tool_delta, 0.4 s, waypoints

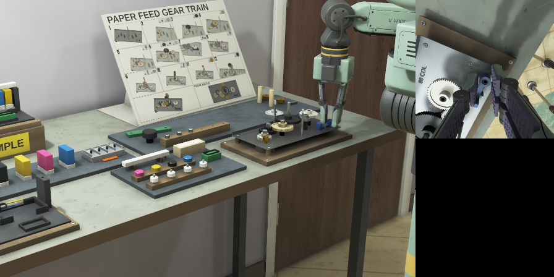R 300 515 1587, 0 100 -1, 90 -1 -45, 18. Base. Camera 570, 0 34 94, 100 -1 0

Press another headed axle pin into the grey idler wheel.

R499499483501500500503 B499500500
